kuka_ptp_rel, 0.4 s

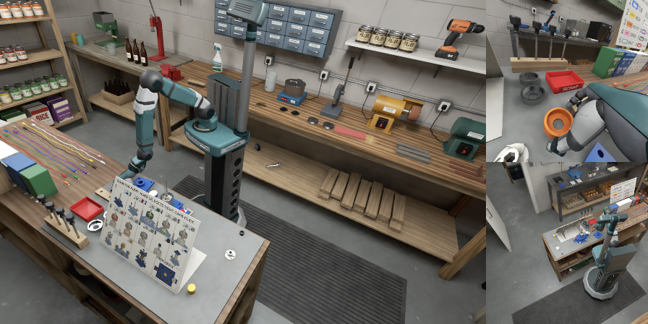R joints 3 47 126 -38 41, 572 11 41, 26 39 -88, 83 -57 0, 48, tips 15 3 124, 16 90 126, 6 43 74. Torso joints 674. Base. Camera 857 1003 1008, -60 -52 -61, -70 70 9

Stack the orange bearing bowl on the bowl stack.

PTP_REL {A1 -0.41, A2 1.70, A3 -1.12, A4 -0.62, A5 0.08}
GRIP(48.2)
